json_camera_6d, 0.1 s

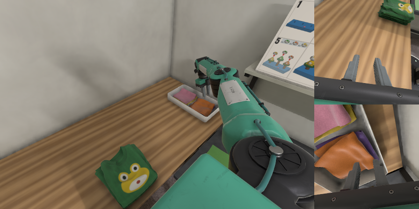R 327 -71 996, 27 84 47, 86 -43 28, 27. L -566 369 335, 49 2 87, 80 38 -46, 30. Base. Head -43 40. Camera 1440, 0 -76 -65
{"right": {"position": [0.327, -0.071, 0.996], "rotation": [-0.438, -0.329, 0.837, 0.859, -0.429, 0.280], "gripper": 0.027}, "left": {"position": [-0.566, 0.369, 0.335], "rotation": [0.340, -0.924, -0.175, 0.803, 0.382, -0.458], "gripper": 0.030}, "base": [0.000, 0.000, 0.000], "head": [-0.750, 0.700]}

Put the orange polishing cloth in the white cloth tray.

{"right": {"position": [0.326, -0.071, 0.996], "rotation": [-0.441, -0.327, 0.836, 0.857, -0.431, 0.284], "gripper": 0.027}, "left": {"position": [-0.566, 0.370, 0.336], "rotation": [0.339, -0.924, -0.176, 0.803, 0.382, -0.458], "gripper": 0.030}, "base": [0.000, 0.000, 0.000], "head": [-0.748, 0.700]}
